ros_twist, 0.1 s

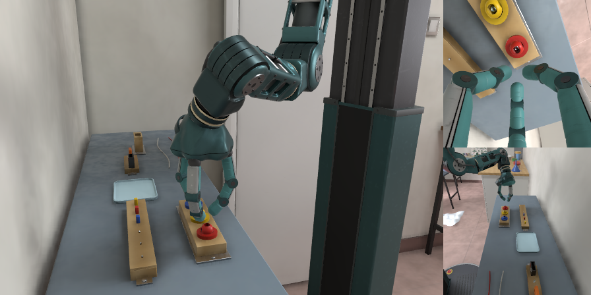R 442 153 87, 0 0 -100, -30 95 0, 17, tips 0 -17 152, 15 8 153, -14 8 153. Camera 669 640 347, -45 -85 -28, -88 47 1

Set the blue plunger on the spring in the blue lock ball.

twist: {linear: {x: 0.039, y: -0.054, z: 0.012}, angular: {x: 0.00, y: 0.00, z: 0.00}}
gripper: {position: 0.017}
thumb: {thumb_x: 0.000, thumb_y: 0.000, thumb_z: 0.000}
index: {index_x: 0.000, index_y: 0.000, index_z: 0.000}
middle: {middle_x: 0.000, middle_y: 0.000, middle_z: 0.000}
